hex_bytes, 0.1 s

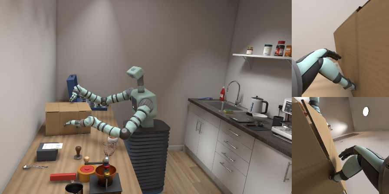R -641 517 1866, -29 74 -60, 32 -52 -79, 57, tips 13 5 104, 18 74 105, 3 74 105. L -546 649 1606, -54 66 53, 83 32 45, 81, tips 13 10 103, 18 -83 105, 4 -90 105. Base. Camera 733, 2 21 98, 100 -9 0

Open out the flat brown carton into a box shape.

8008008008008008004B78008008008008008008008008008967A5782877808885000800800800800800800800800800800800800
